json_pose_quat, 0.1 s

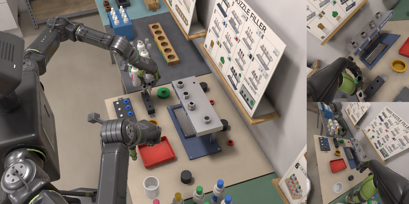R 371 -158 317, -1 -1 -100, 76 65 -1, 72, tips 15 3 125, 24 90 126, 6 90 126, -10 40 66, -22 39 59. L 497 269 150, 0 -1 -100, -97 25 0, 19, tips 15 -29 124, 24 -63 125, 6 -63 125, -9 -41 57, -21 -40 52. Base. Camera 287 -735 1151, 15 66 -74, 96 -27 -5
{"right": {"position": [0.371, -0.158, 0.317], "rotation": [0.001, -0.420, -0.907, 0.005], "gripper": 0.072, "thumb": [0.015, 0.003, 0.125], "index": [0.024, 0.090, 0.126], "middle": [0.006, 0.090, 0.126], "ring": [-0.010, 0.040, 0.066], "little": [-0.022, 0.039, 0.059]}, "left": {"position": [0.497, 0.269, 0.150], "rotation": [0.004, 0.612, -0.791, 0.001], "gripper": 0.019, "thumb": [0.015, -0.029, 0.124], "index": [0.024, -0.063, 0.125], "middle": [0.006, -0.063, 0.125], "ring": [-0.009, -0.041, 0.057], "little": [-0.021, -0.040, 0.052]}, "base": [0.000, 0.000, 0.000]}

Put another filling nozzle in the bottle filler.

{"right": {"position": [0.372, -0.159, 0.316], "middle": [0.006, 0.091, 0.126], "little": [-0.021, 0.039, 0.059]}, "left": {"position": [0.521, 0.238, 0.193], "rotation": [0.004, 0.612, -0.791, 0.000], "gripper": 0.004, "thumb": [0.017, -0.046, 0.119], "index": [0.023, -0.054, 0.122], "middle": [0.006, -0.055, 0.121], "ring": [-0.010, -0.042, 0.056], "little": [-0.021, -0.041, 0.051]}}
